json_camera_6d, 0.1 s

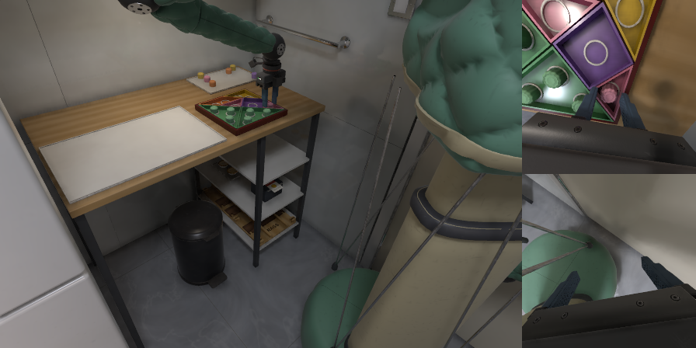R 727 382 1108, -4 48 88, 100 5 2, 110. L 34 -281 1194, -4 79 62, 74 -39 55, 40. Base. Camera 1405, 4 -79 -62
{"right": {"position": [0.727, 0.382, 1.108], "rotation": [0.029, -0.878, 0.477, 0.999, 0.045, 0.022], "gripper": 0.110}, "left": {"position": [0.034, -0.281, 1.194], "rotation": [-0.673, -0.475, 0.567, 0.739, -0.394, 0.547], "gripper": 0.040}, "base": [0.000, 0.000, 0.000]}

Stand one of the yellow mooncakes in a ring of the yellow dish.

{"right": {"position": [0.727, 0.382, 1.108], "rotation": [0.029, -0.878, 0.477, 0.999, 0.046, 0.022], "gripper": 0.110}, "left": {"position": [0.033, -0.290, 1.187], "rotation": [-0.673, -0.477, 0.566, 0.739, -0.394, 0.547], "gripper": 0.040}, "base": [0.000, 0.000, 0.000]}
